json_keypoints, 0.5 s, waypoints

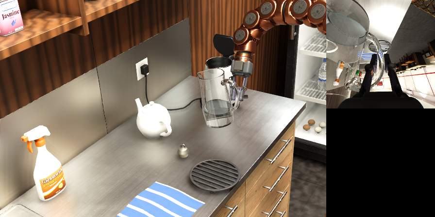R 443 -335 202, 31 50 -81, -81 59 5, 18. Camera 883 1066 991, -10 -87 -49, -98 16 -8
{"arm": {"points": [405.5, -394.6, 299.4, 457.9, -346.3, 201.0, 427.4, -324.1, 202.9]}}

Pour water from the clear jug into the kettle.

{"arm": {"points": [413.8, -420.3, 329.6, 467.8, -370.2, 234.3, 455.9, -354.5, 238.0]}}
